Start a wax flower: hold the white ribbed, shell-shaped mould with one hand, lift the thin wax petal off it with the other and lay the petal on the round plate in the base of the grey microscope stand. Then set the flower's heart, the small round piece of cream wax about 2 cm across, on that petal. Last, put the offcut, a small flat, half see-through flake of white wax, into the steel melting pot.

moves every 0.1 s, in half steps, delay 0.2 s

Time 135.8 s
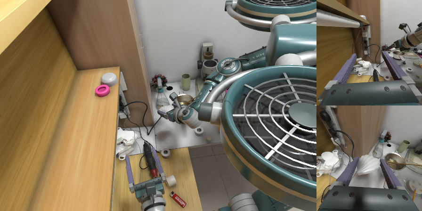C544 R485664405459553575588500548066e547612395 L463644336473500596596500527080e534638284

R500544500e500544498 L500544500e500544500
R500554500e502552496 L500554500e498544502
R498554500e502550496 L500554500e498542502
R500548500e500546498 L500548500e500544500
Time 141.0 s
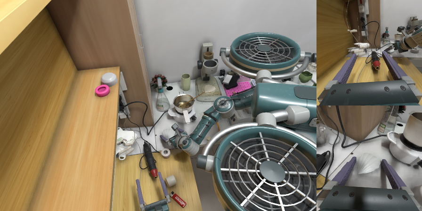C544 R484710406460553575588500548080e548657394 L463688336473500596596500527080e534682284

R487472476
R483480479
R486490488
R494496494
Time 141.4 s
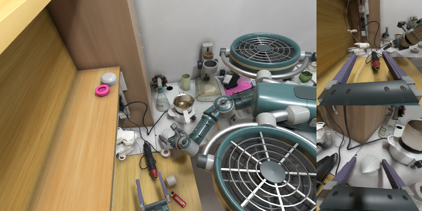C544 R482705402460553575588500548080e547654389 L463688336473500596596500527080e534682284

hold
hold
hold
R498498500 L500496500
R500488500e500488502 L500488500e500488500
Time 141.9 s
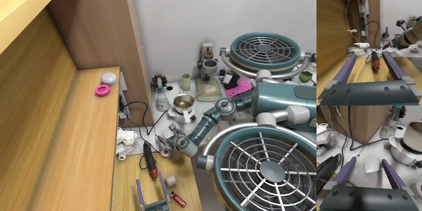C544 R481704401460553575588500548080e547654388 L463688336473500596596500527080e534682284

R500476500e500474502 L500476498e500474500
R500464502e500462504 L500464500e500462500
R500454500e500456504 L500454500e502458498
R500444500e498450508 L500446500e502456498
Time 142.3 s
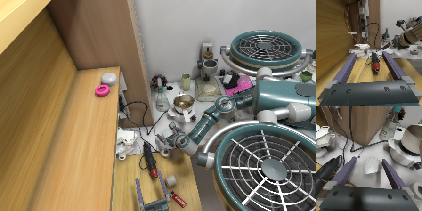C544 R481699401460553575588500548080e547650388 L463683336473500596596500527080e534677284

R500448500e498452504 L500448500e502456498
R500456500e500456502 L500454500e500456500
R500460500e500458500 L500460500e500458500
R500460500e500458500 L500460500e500458502
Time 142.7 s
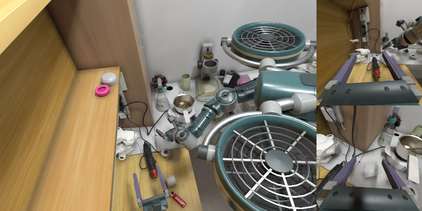C544 R481689401460553575588500548080e547640389 L463672336473500596596500527080e534668283

R498458500e500458500 L500458500e500458500
R500460500e500460500 L500460500e500458500
R500458500e500458502 L500458500e500458500
R500460500e500458500 L500460500e500458500
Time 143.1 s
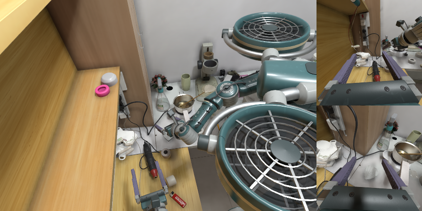C544 R481680401460553575588500548080e547631389 L463664336473500596596500527080e534660283

R500458500e500458502 L500458500e500458500
R500462500e500460500 L500462500e500458500
R500458500e500458502 L500458500e500458500
R500458500e500458500 L500458500e500458500
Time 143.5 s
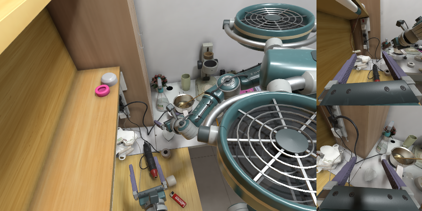C544 R481672401460553575588500548080e547623389 L463655336473500596596500527080e534651283

R500458500e500458502 L500458500e500458500
R500460500e500460500 L500460500e500458502
R500462500e500460500 L500462500e500460502
R500462500e500460500 L500462500e500460500
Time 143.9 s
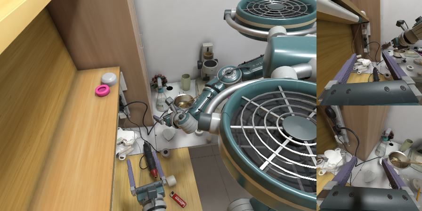C544 R481663401460553575588500548080e547614389 L463647336473500596596500527080e534643283

R500468500e502466498 L500468500e500460502
R500478500e502474494 L500478500e500466502
Le500482502
hold
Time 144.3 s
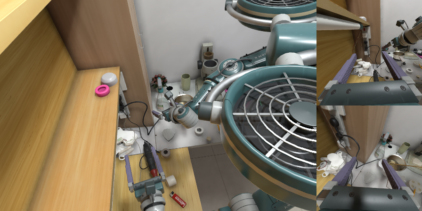C544 R481657401460553575588500548080e547607388 L463640336473500596596500527080e534635284

hold
hold
hold
R502500500500500500470
R512500506496504500500
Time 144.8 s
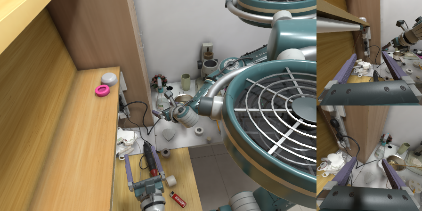C544 R481657401460553575588500548080e547607388 L463640336473500596596500527080e534634284

R527502517494510498500
R551504534488518494500
R572508546484526491500
R586508555480532493500
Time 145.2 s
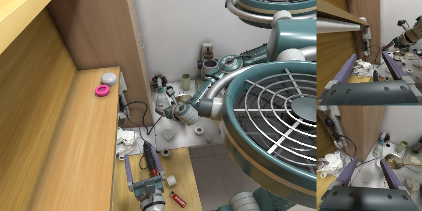C544 R486657404465557575591500542060e547606395 L463640336473500596596500527080e534634284

R592508557478534493500e517492591
R594508559478534493500e521480589
R594512557480532493500e529480587
R590522549484526495500
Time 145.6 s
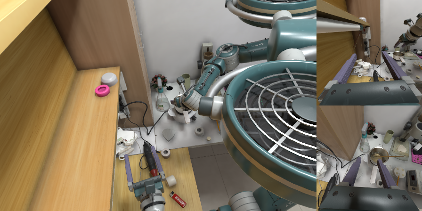C544 R504659415484569571598501521050e550604413 L463640336473500596596500527080e534634284

R585536537492516498500
R573556516506498500500
R564574502518484501500
R558584492524474503500
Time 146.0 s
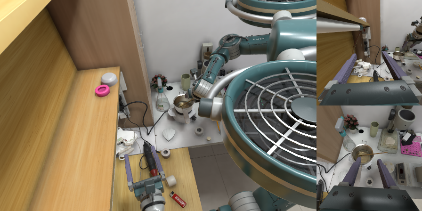C544 R521666423491573568599501512050e557606426 L463640336473500596596500527080e534634284

R554584488524472505500
R552584488524470507500
R551584486524470507500
R545580475520472507500
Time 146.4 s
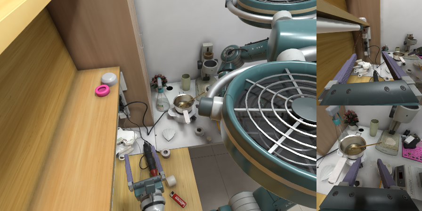C544 R533683421475559577595500531050e560619421 L463640336473500596596500527080e534634284

R533570459514476506500
R514552432504482502500
R497536410496488498500
R485524395492490496500
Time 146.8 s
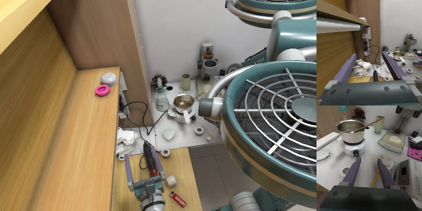C544 R539698413459549577588500547050e564632409 L463640336473500596596500527080e534634284

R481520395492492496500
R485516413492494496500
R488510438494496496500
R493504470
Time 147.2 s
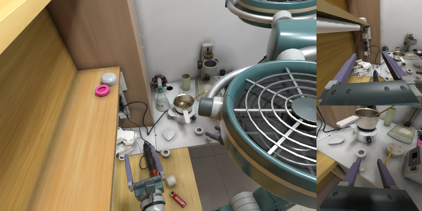C544 R536702393457554572586500551050e565636394 L463640336473500596596500527080e534634284

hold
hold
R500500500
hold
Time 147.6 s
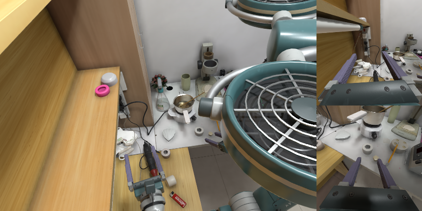C544 R536703389457556571585500552050e565636391 L463640336473500596596500527080e534634284

R502500502498498500500
R504500510498492500500e493494516
R509500520498484500500
R515502533498476500500
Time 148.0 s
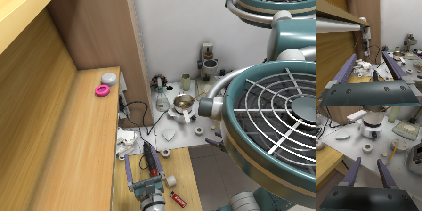C544 R536703389455556569584500554050e565636392 L463640336473500596596500527080e534634284

R521502543498470498500
R522500549498466498500e504490574
R523500543498468498500e512492570
R517500531500476498500e514494553
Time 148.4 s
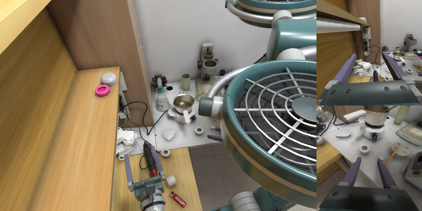C544 R540703397442558558571501570050e564634405 L463640336473500596596500527080e534634284

R509500518500486498500e511496532
R504500508
R502500502500498500500
hold
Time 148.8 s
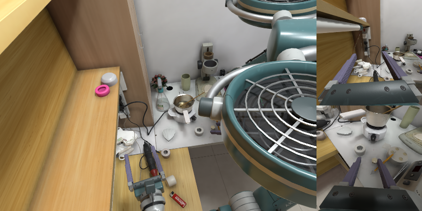C544 R542703402437559550562500578050e566633413 L463640336473500596596500527080e534634284

R500500500
hold
R500500500500496498500
R500500502498490498500e503494518
R500498506496482494500e507488534
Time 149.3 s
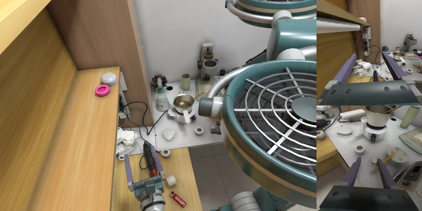C544 R542703402436559549561500579050e566633413 L463640336473500596596500527080e534634284

R500498508494472492500e510480550
R500498508494466490500e514472559
R502498508494464488500e520468565
R502496508494462488500e524464565
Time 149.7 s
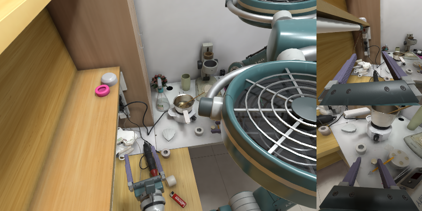C544 R542702403432564536546500589050e568629422 L463640336473500596596500527080e534634284

R500496506494462488500e528460565
R502498506496462486500
R502498506496462486500
R502500508498462486500
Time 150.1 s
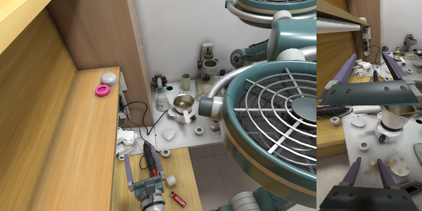C544 R543702404432571515521500598050e574621435 L463640336473500596596500527080e534634284

R504502512498462486500
R504506514500464488500
R504508514500466488500
R504508510500472490500
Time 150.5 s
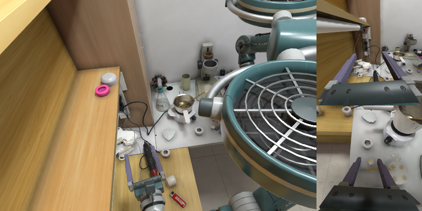C544 R543702407437578497495500600050e581613444 L463640336473500596596500527080e534634284

R504504508500482494500
R502502504500490496500
hold
R500500500
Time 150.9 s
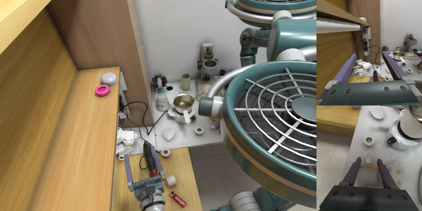C544 R544703408442581488480500598050e584609447 L463640336473500596596500527080e534634284

hold
hold
R498506500500500500486e508508500
R494512498e508514498
R490518498e504520494
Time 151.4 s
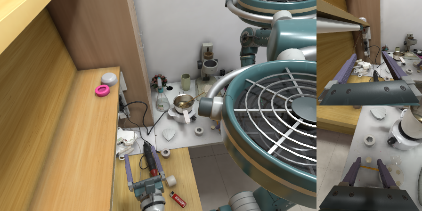C544 R544704408442581488480500598050e585610447 L463640336473500596596500527080e534634284

R486524496e502526490
R486526496e500524490
R488524496e498522490
R490516498e500516492
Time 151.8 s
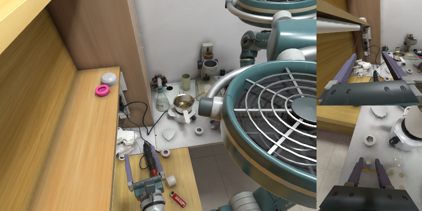C544 R541708408442581488480500598036e586614445 L463640336473500596596500527080e534634284

R494510500
hold
R500502500
hold
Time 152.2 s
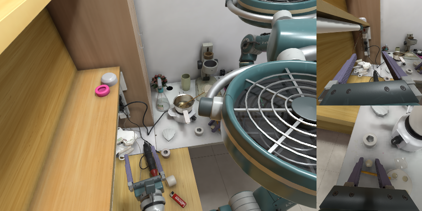C544 R540711407442581488480500598036e586616444 L463640336473500596596500527080e534634284

hold
R500500500500500500497
R500500500500500500496
hold
R500500500500500500497
hold
R500500500500500500497
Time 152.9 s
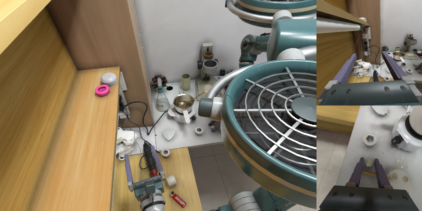C544 R540711407442581488480500598029e586616444 L463640336473500596596500527080e534634284

hold
R500500500500500500497
hold
R500500500500500500497
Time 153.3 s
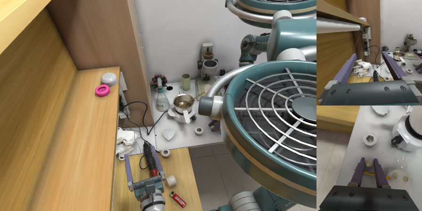C544 R540711407442581488480500598024e586616444 L463640336473500596596500527080e534634284

hold
R500500500500500500497
hold
hold
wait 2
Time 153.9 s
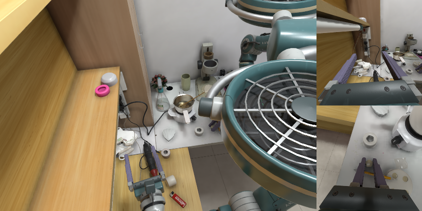C544 R540711407442581488480500598021e586616444 L463640336473500596596500527080e534634284

R502492500
R502484504500502500500e516492511
R490474514500508502500e522490513
R475468523500514504500e522488513
R462466545500522506500e524486513
R464468567500530506500e530486513
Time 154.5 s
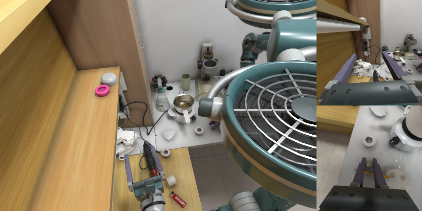C544 R539707409441580490483500599021e589614446 L463640336473500596596500527080e534634284

R479468587500534506500e539480517
R497468598500536506500
R509466604500538506500
R512466606500538506500
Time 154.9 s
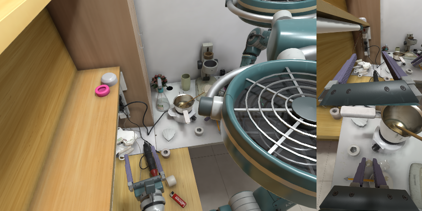C544 R533700424438578503504500600021e596610449 L463640336473500596596500527080e534634284

R516470607502536508500
R519476605504536510500
R529486601508532514500
R539498599509530520500
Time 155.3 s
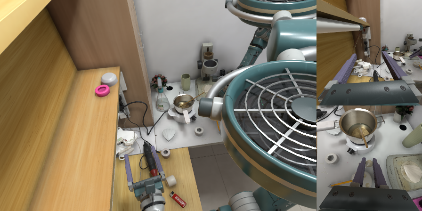C544 R536694445437575519530500595021e605605451 L463640336473500596596500527080e534634284

R545506598511528524500
R547508594513526524500
R543510589515526523500
R539514583513524520500
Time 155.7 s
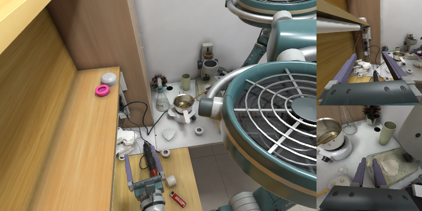C544 R544693466433564538549500587021e611607451 L463640336473500596596500527080e534634284

R524520565509518516500e480534489
R512522546508512510500e476532489
R499520524
R498518510
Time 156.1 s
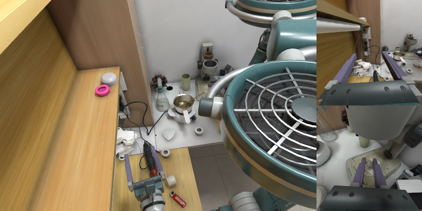C544 R551697481432551552561501579021e608614449 L463640336473500596596500527080e534634284

hold
hold
hold
hold
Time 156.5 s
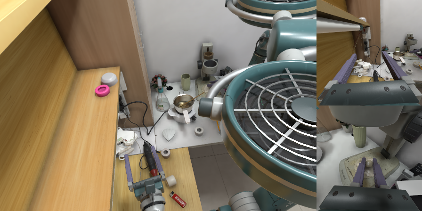C544 R550699483432550554562500578021e606616448 L463640336473500596596500527080e534634284

R500502500498500498500
R500504502496498496500
R498506502494496492500
R498506502492496490500
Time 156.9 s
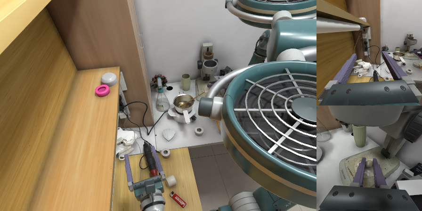C544 R550700483433552553562500579021e606615448 L463640336473500596596500527080e534634284

R500506500492496490500
R500504500494496494500
R500502500
hold
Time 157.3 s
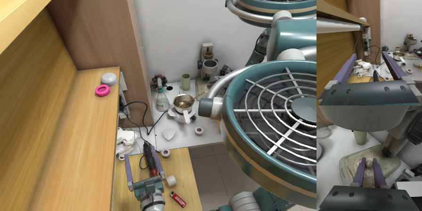C544 R550701483434558548559500580021e607613449 L463640336473500596596500527080e534634284

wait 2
R500502500
R500506500
R500510500
R500510500
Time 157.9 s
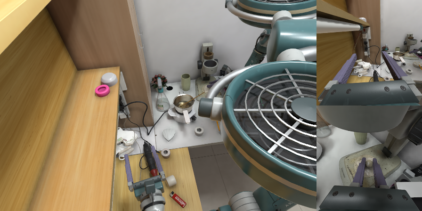C544 R550701484434558548559501581021e606614449 L463640336473500596596500527080e534634284

R500500500
R500500498500500498496
R500498500500500498508
R500500500500500500500
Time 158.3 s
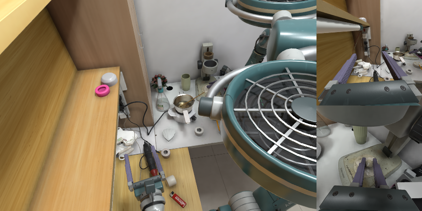C544 R550702484434558548559501581021e606614449 L463640336473500596596500527080e534634284

hold
hold
R500500500500500500539
hold
